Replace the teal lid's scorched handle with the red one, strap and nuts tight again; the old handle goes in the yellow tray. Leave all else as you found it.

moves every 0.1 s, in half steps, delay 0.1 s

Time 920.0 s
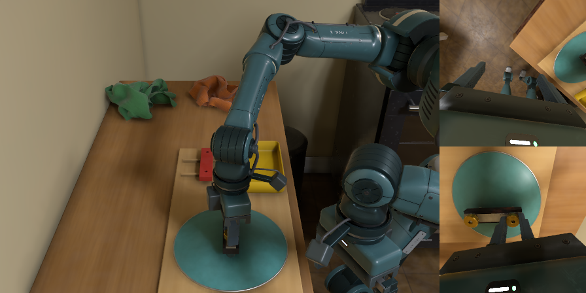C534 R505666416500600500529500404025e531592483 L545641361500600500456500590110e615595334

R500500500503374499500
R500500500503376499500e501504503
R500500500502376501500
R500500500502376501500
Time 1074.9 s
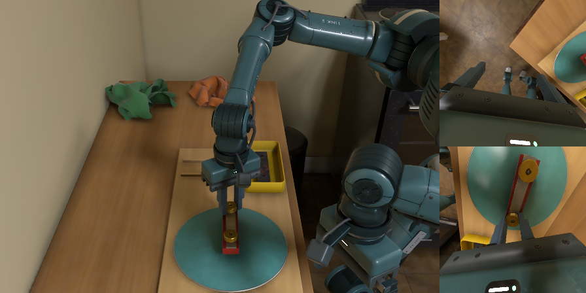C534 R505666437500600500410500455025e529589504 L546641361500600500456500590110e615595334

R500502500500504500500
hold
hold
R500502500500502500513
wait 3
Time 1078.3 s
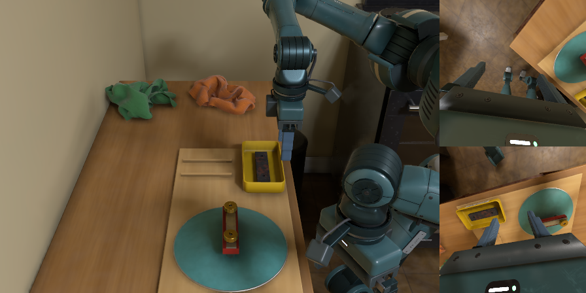C534 R534641456500600500496500400061e537580530 L545641361500600500456500590110e615595334

done
